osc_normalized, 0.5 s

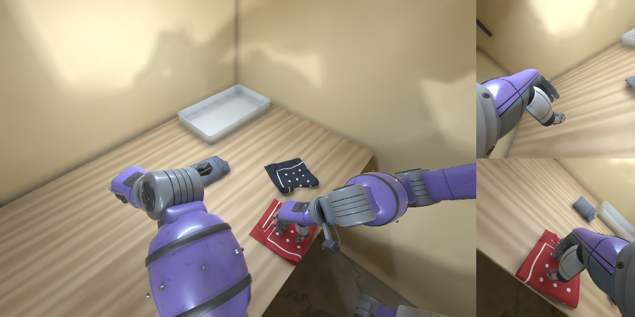R 428 -4 28, -12 0 -99, 99 0 -12, 30, tips 15 25 125, 21 69 125, 4 70 125, -13 70 122. L 727 195 175, 25 2 -97, -97 -5 -26, 35, tips 15 -22 124, 21 -72 125, 4 -72 125, -12 -72 121. Base. Camera 398 293 596, 40 -56 -72, -81 -59 2

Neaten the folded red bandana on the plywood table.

[0.174, -0.078, 0.069, 0.009, -0.109, 0.002, -0.24, 0.000, -0.056, 0.001, 0.000, 0.058, 0.000, 0.000, 0.058, 0.000, 0.000, 0.056, 0.001, 0.000, 0.000, 0.000, 0.000, 0.000, 0.000, 0.27, 0.000, 0.000, 0.000, 0.000, 0.000, 0.000, 0.000, 0.000, 0.000, 0.000, 0.000, 0.000, 0.000, 0.000, 0.000]
